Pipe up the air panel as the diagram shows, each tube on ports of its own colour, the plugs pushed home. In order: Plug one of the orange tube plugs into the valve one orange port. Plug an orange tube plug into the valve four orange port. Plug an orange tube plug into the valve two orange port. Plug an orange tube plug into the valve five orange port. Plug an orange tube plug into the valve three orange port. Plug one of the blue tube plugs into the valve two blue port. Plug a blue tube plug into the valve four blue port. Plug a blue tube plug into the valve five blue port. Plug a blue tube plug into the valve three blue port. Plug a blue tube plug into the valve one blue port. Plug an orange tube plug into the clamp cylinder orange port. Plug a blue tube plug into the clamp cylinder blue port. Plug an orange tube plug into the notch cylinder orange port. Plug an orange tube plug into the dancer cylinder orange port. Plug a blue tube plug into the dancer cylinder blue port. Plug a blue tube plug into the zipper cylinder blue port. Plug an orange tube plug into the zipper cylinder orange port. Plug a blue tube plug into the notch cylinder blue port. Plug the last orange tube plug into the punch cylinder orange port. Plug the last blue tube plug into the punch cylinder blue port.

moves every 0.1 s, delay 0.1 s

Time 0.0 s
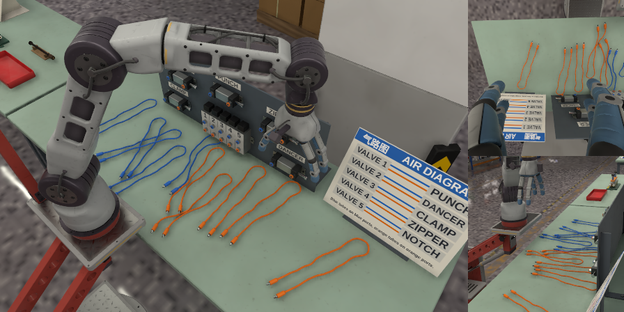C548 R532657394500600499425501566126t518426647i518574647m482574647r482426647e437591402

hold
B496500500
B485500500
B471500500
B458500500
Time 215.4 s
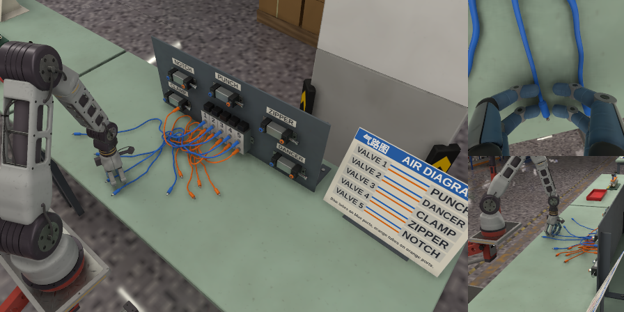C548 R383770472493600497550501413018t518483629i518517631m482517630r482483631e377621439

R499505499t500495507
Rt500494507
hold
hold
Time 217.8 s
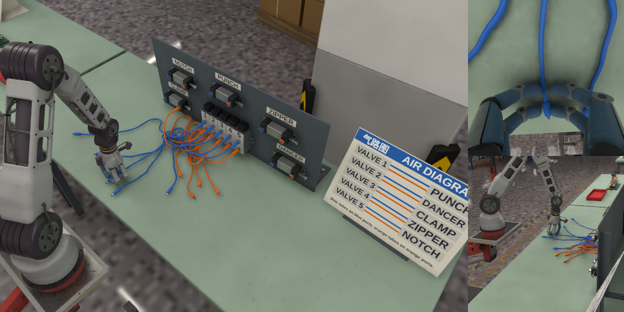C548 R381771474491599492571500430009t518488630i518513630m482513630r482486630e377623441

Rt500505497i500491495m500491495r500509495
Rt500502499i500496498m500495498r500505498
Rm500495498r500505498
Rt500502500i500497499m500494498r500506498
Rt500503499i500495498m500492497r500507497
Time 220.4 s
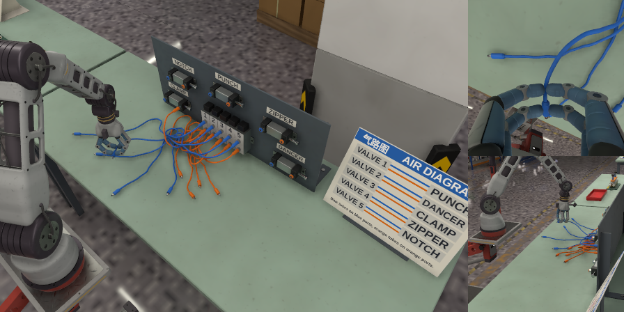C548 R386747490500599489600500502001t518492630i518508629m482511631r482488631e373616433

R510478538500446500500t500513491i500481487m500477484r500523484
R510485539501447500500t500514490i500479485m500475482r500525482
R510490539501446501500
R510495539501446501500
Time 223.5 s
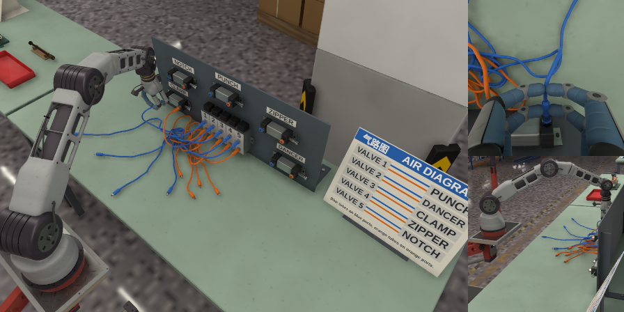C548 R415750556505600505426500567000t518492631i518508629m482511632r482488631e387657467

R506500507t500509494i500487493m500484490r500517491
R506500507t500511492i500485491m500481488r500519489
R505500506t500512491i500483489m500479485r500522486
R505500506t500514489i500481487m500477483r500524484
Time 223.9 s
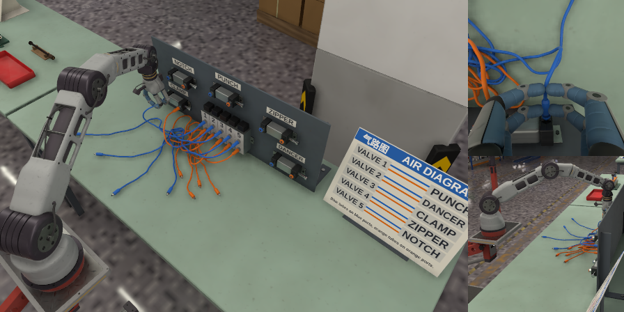C548 R416750558505600504426501567000t519492631i518508630m482511632r482488631e388659469

Rt500515488i500479485m500475481r500526482
Ri500478484m500474480r500527481
Rt500515488
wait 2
R501500501
R500500500
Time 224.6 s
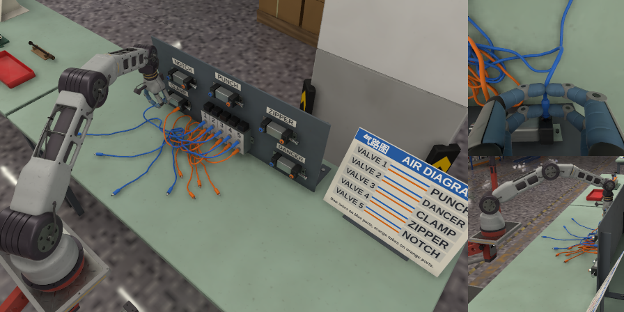C548 R417750558505600505426501567000t519492631i518508629m482510632r482488631e388660469

R499500499
hold
hold
Ri500478485m500474480
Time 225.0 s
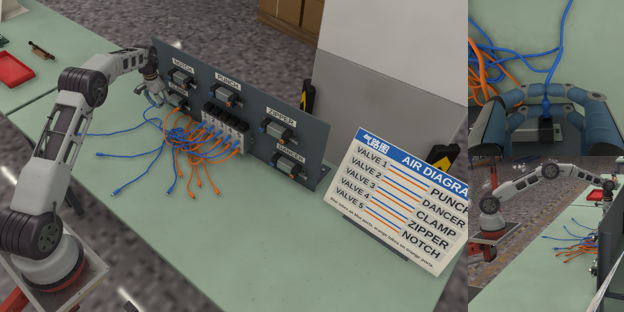C548 R417750558505600505426500567000t519492631i518508629m482511632r482488631e388660469

Rt500510492i500484490m500481486r500520487
Rt500500497i500497497m500494494r500508495
Rt500493499i500506501m500503498r500498499
R500500500t500493499i500508501m500505498r500497499
Rt500493501i500509502m500505499r500496500
Rt500497501i500505501r500497500
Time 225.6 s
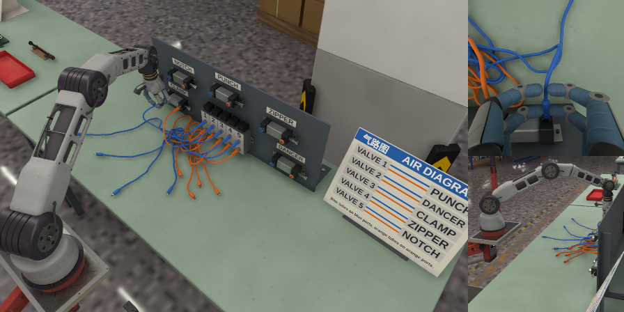C548 R417750558505600505426500567009t519487630i518512630m482513630r482487630e388660469

Ri500501500m500501500r500499500
Rt500501500
hold
R500499500
Rm500500501
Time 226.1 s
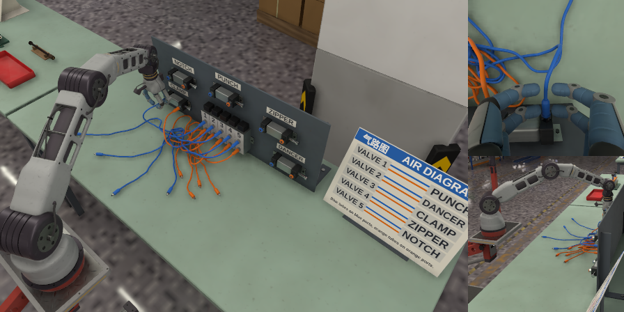C548 R417750558505600505426500567015t519485631i518516630m482516630r482484631e388660469

R499498499
R498494497
R495490495500502500500
R490485489500506500500
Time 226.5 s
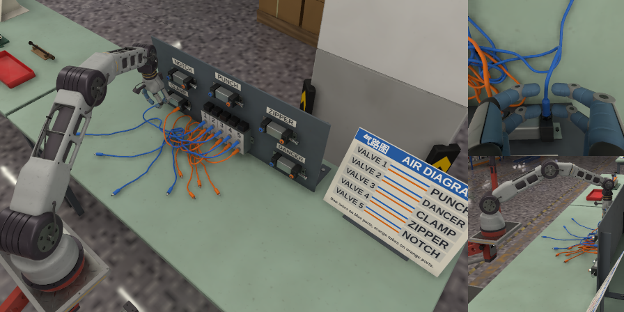C548 R416748557505600505427500568015t519485631i518516630m482516631r482484631e387657467

R484480481500510500500
R480476473500514500500
R481477468500518500500
R490481462499524500500
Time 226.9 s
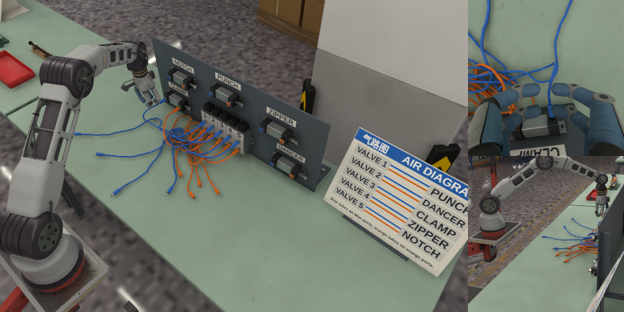C548 R409740548506600505439500579015t519485631i518516630m482516631r482484631e384645461

R503487456499530500500
R518493451500536500500
R528496447500541500500
R533499445499544500500
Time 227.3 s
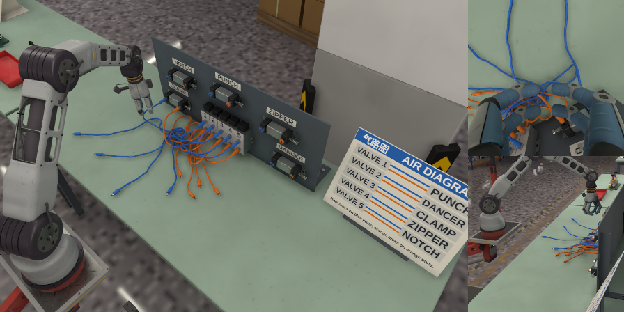C548 R412735528507600502483499599015t519485631i518516630m482516631r482484631e382630448

R534500445499544500500
R535501446499544499500
R535501445499544499500
R535504446499543500500
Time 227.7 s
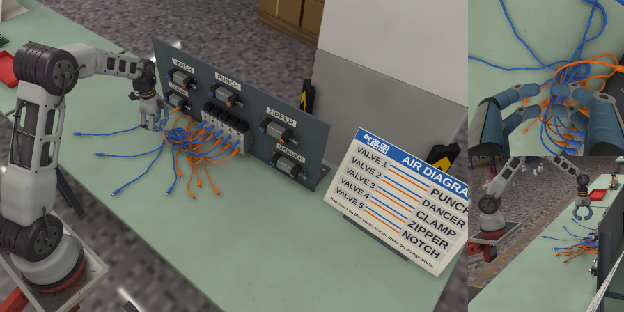C548 R427735504507600497548499588015t519485631i518516630m482516631r482484631e388621436

R533507449499540500500
R527510458499532499500
R520510468499524499500
R512507481499515500500
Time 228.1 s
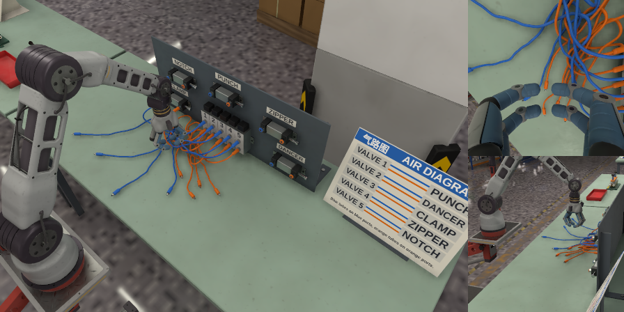C548 R441739481504600493589500546015t519485631i518516630m482516631r482484631e395617425

R506503491499507500500
hold
hold
hold
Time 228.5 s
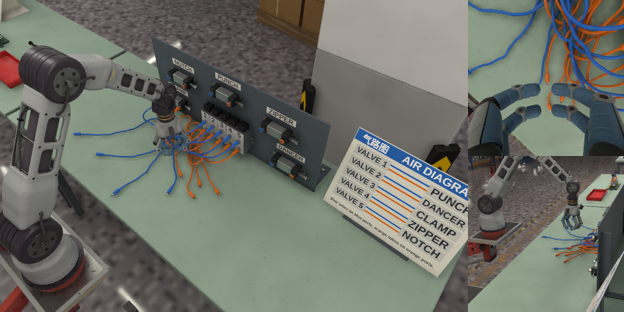C548 R442740479504600492591500541015t519485631i518516630m482516631r482484631e397618425

hold
R500505500501500501500
R501513501501500503500
R502531502501500508500
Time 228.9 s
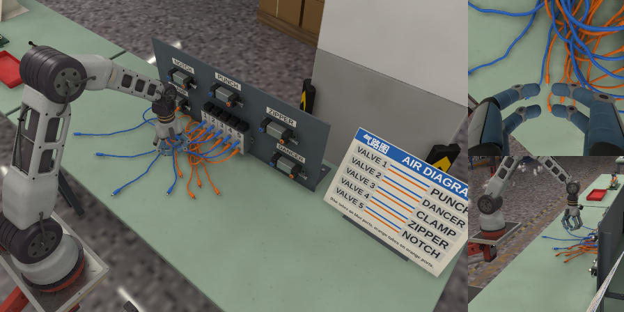C548 R442741479503600493591501541015t519485631i518516630m482516631r482484631e397618425

R502547502501499511500
R503553501501500509500
R501549501501500506500
R500537500501500503500
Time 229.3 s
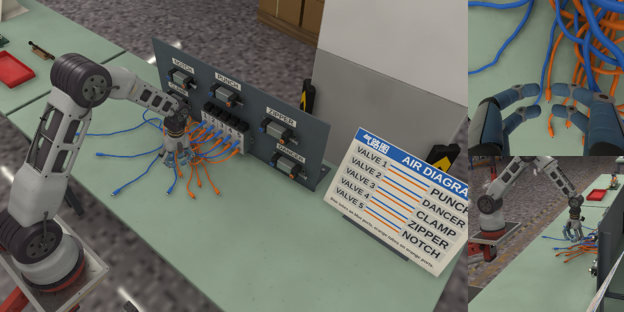C548 R443763480488599494590513541015t519485631i518516630m482516631r482484631e410631435

R500523500
R500511500
R500505500
R503502501500498499500
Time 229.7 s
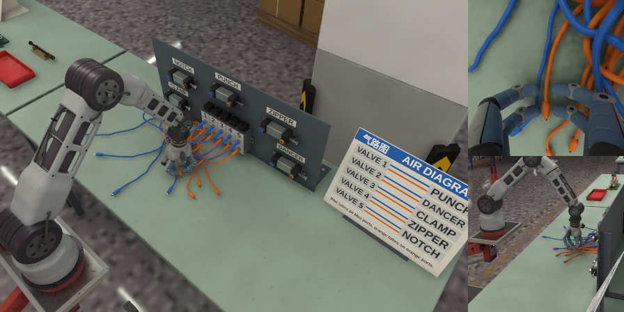C548 R443770480488599495590513541015t519485631i518516630m482516631r482484631e412635437

R506502503500495498500i500499500
R507501504500493495500
R508501504499491492500
R508501503499491491500
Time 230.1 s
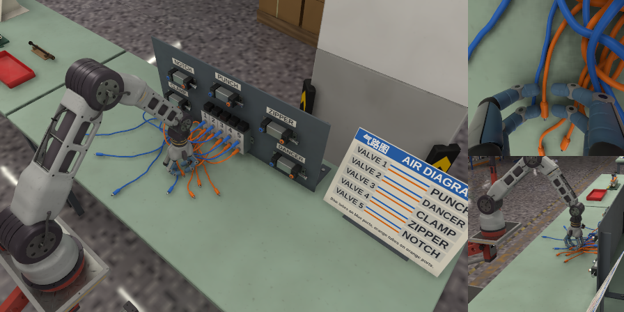C548 R446770481495600493586507550014t519485630i518514630m482515631r482485631e411635439

R507502502500493491500
R503504501500496493500i500501501
R499505500
R500505499i500502501
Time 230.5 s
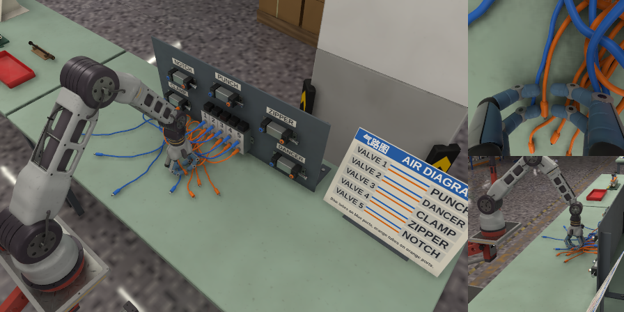C548 R447770482505600494583500556013t519486628i518514631m482515631r482485631e409634439

R500505500t500499503m500501499
Rt500498504
Rt500498505
Ri500501500
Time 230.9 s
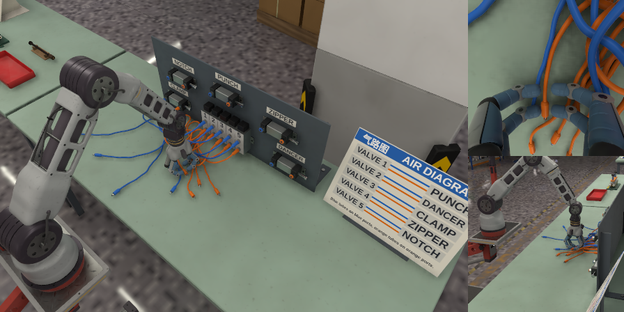C548 R447770481505600494583499556013t518486628i518515631m482515630r482485630e409634439

Rt500497506m500501501
R501505500t500496505i500500499
Rt500497503i500496500m500498501r500504500
R501504500t500497502i500498500r500502500
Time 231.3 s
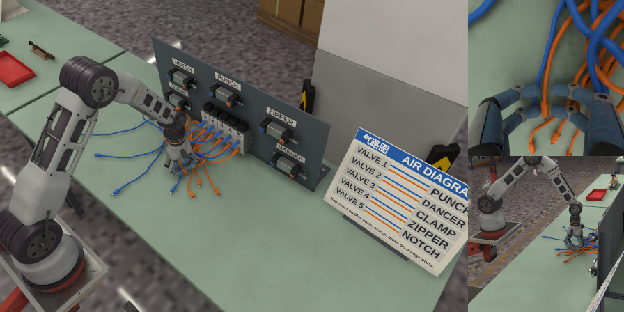C548 R447770482505600494583500556013t518486629i518515630m482515630r482485630e409634439

Rt500501500i500496498m500497498r500504498
Rt500500502i500499500m500499500r500501500
Ri500496500m500496500r500504500
Rt500498502i500496501m500501501r500499501
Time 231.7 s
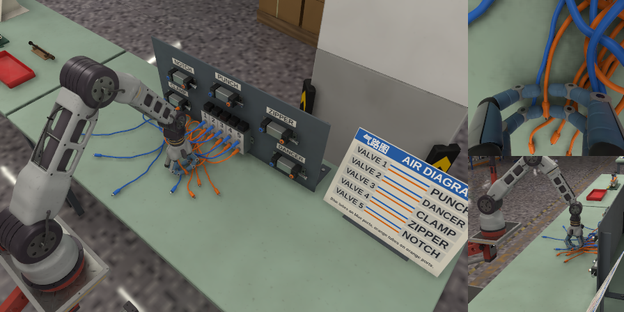C548 R447770482505600494583499556009t518486628i518512630m482512629r482488630e409634439

Ri500496500
Rt500498502i500495500
Ri500495500
Ri500495500
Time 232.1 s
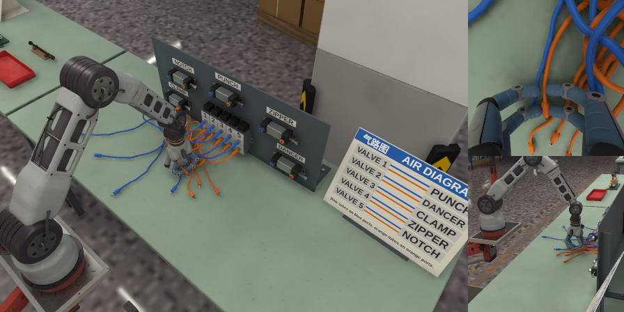C548 R447770482505600494583499556005t518486628i518506631m482512630r482487631e409634439

Ri500495500
Ri500497499
Rt500502501i500495496m500495498r500506497
Rt500503501
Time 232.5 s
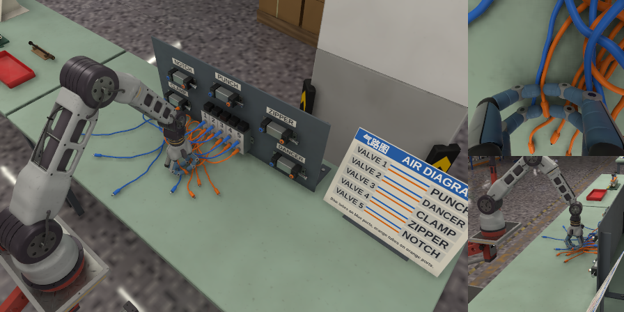C548 R447770482505600494583499556002t518486628i518503631m482512630r482487631e409634439

Ri500495497m500495498
Rt500503501i500494497m500494498r500508497
R500502499t500503500i500493496m500493497r500509496
R500501499t500504499i500492495r500510495
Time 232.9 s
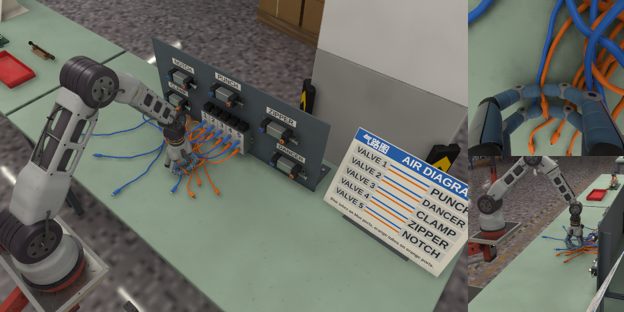C548 R447770482505600494583499556001t518487628i518504631m482511630r482487631e409634439

R500497499t500505499i500491494m500491495r500511494
R501489499i500490494r500512494
R502480497t500506498i500488493m500489494r500513493
R503472495i500487492m500488494r500514493
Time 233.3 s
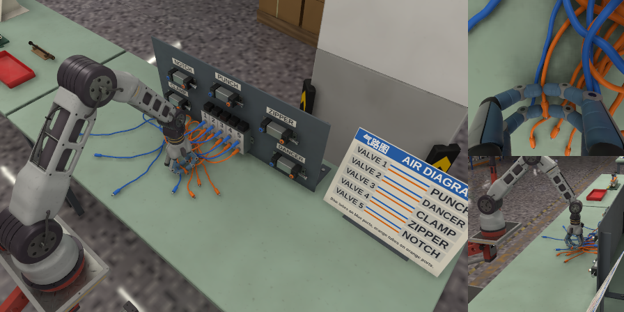C548 R448765481505600493583499556000t518488629i518504632m482511630r482487631e407631437

R504470491t500507497i500486491m500487493r500515492
R506471489t500508496i500485489m500486492r500516491
R505478490t500509495m500485491r500517490
R503487493i500483488r500518490
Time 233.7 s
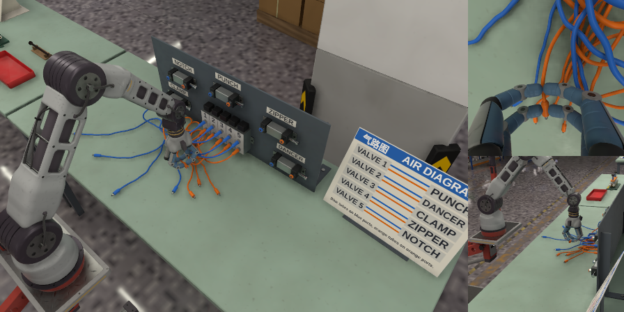C548 R450754477506600493583499556000t518488630i518504632m482510631r482487631e405625431

R502495497m500484491
R501498499
R500499500t500510494r500518489
hold
hold
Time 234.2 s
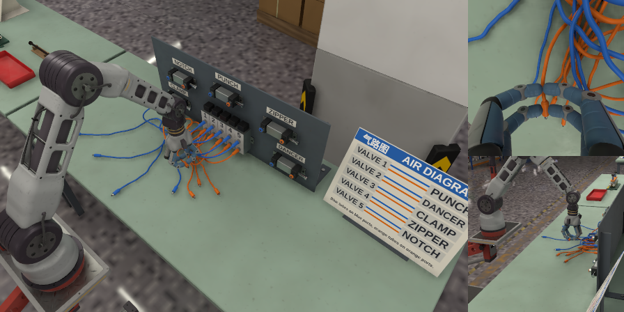C548 R450752476505600493583500556000t518488630i518504632m482510631r482487632e404623429

R501503501500499500500m500484490r500519489
R502508501500498500500
R504518503500495500500
R506526504500493500500
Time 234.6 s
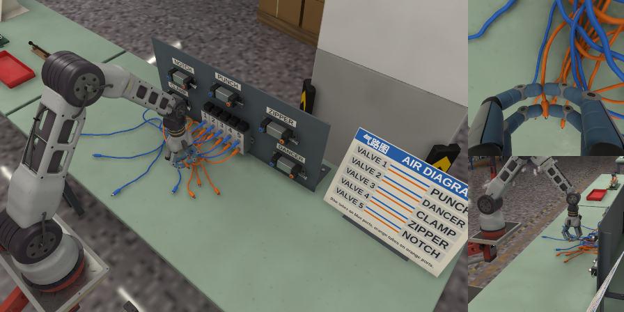C548 R451754476506600493582499558000t518488631i518504632m482510631r482487632e405624429

R505530503500494500500
R503528502500496500500
R501522501
R500515500
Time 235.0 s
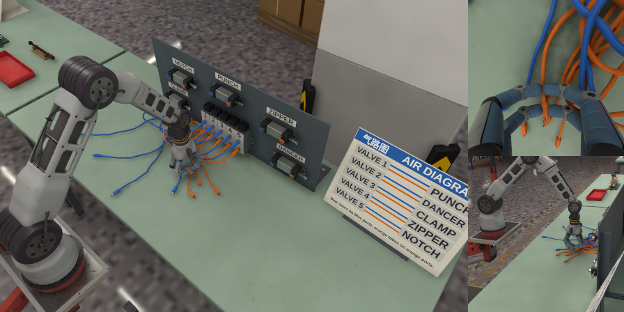C548 R453767478506600493577500564000t518488631i518504632m482510631r482487632e410631435

R500508500
R500505500t500510494
Rt500506496i500490492m500489494r500514492
Rt500500498i500503496m500499498r500504496
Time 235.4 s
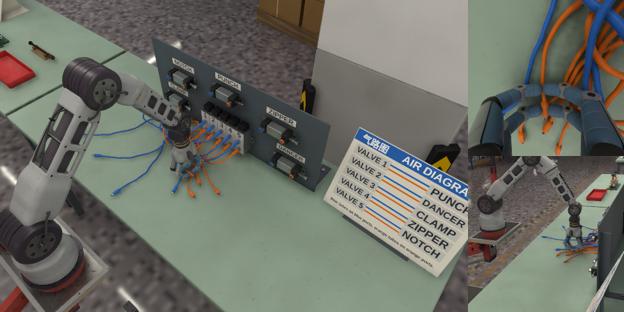C548 R453770478506600493577500564000t518488631i518504632m482510631r482487632e411633437

Rt500495500i500512498m500506500r500497498
Rt500494500i500513499m500508500r500496499
Ri500514501m500508501r500495500
Ri500510501m500506501
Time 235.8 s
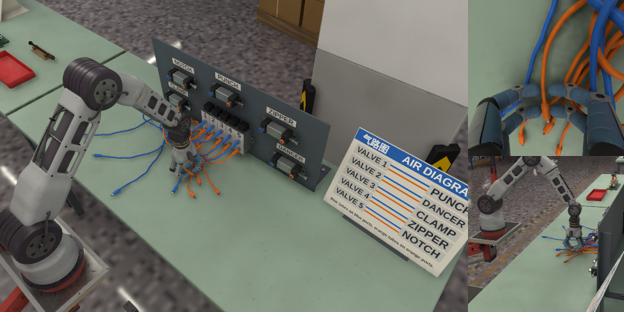C548 R453770478506600493577500564013t518484630i518513630m482515630r482485630e411634437

Ri500508501m500505501
Ri500506501
R501500501
R501501501r500501501
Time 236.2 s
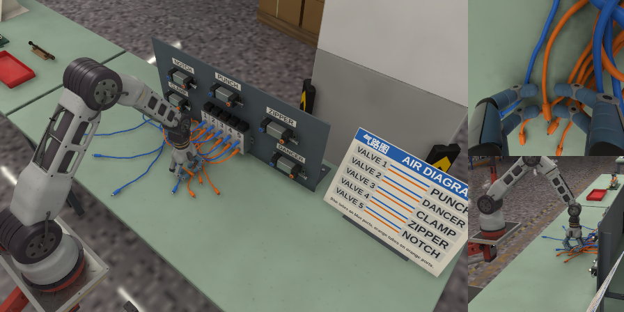C548 R452770477506600493577500564021t518483630i518520630m482519631r482482630e411634437

Ri500502501m500501501
R501502501t500501501r500501500
R501503501i500501501m500500501
hold
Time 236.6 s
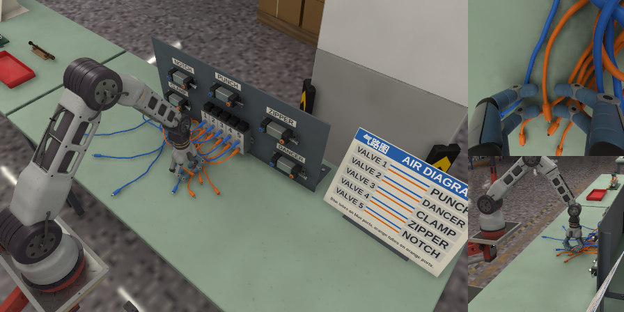C548 R452771477506600493577500564021t518482630i518519630m482519631r482483631e411634437

R501503501i500500502m500499500
hold
Ri500500501
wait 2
R500501500i500499500m500499500
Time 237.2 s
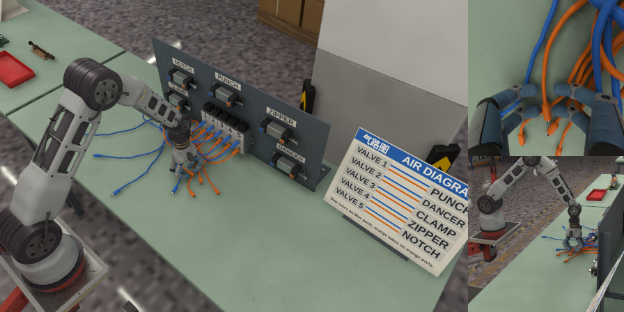C548 R453771478506600494577500564020t518483631i518518631m482517631r482484630e411634437

R500498500t500503499i500496498m500496498r500504499
R501493500499499499500t500501500i500498500m500498500r500501500
R501488500498497498500t500501499i500498499m500498499r500502499
R502492498495492495500t500500501i500500501m500501501r500499501
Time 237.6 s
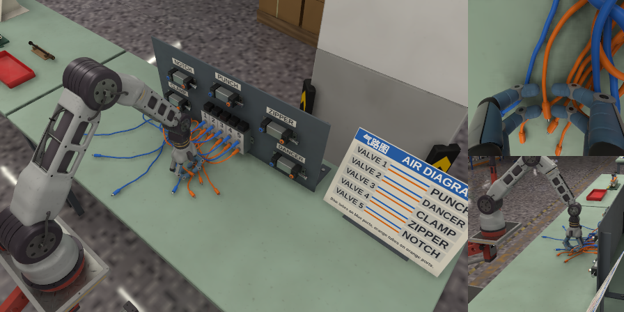C548 R453769477506600493576499564015t518485630i518515630m482514630r482485630e411633436

R504499497492489493500m500502501
R503507498494492495500i500501501
R501510499
R500509500t500500499m500502501
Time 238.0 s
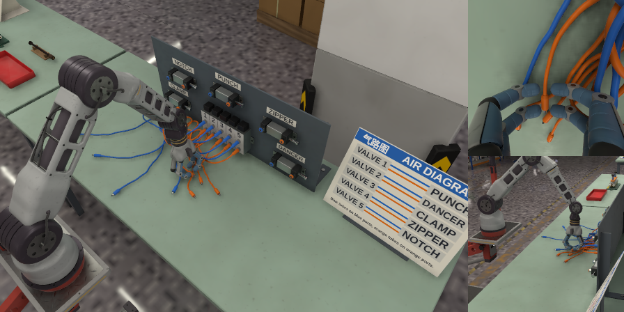C548 R454768476515598486568500573014t518484631i518515631m482514630r482485631e409633438

R500506500m500502501
hold
hold
Ri500501501
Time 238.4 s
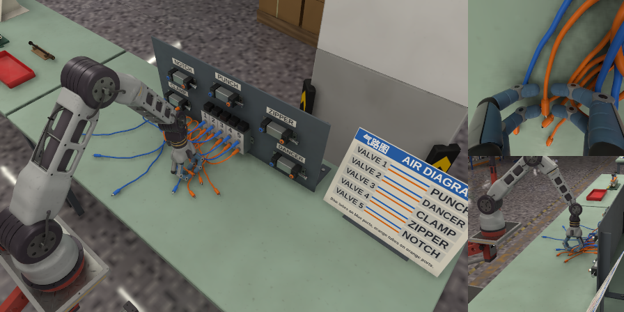C548 R454770476516598487568499573015t518484630i518515630m482515631r482485631e409634439

hold
Rt500501501m500501500
hold
Rt500502501i500499501m500499500r500502500
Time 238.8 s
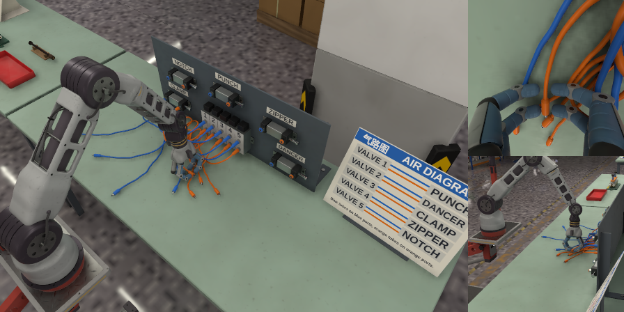C548 R454770476516598487568499573015t518484630i518515630m482516631r482485631e409634439

Rt500505500i500496500m500495500r500505500
Rt500503498i500495497m500495497r500506497
Rt500506496i500489494m500489494r500511494
R499503499t500509495i500485492m500486492r500514491
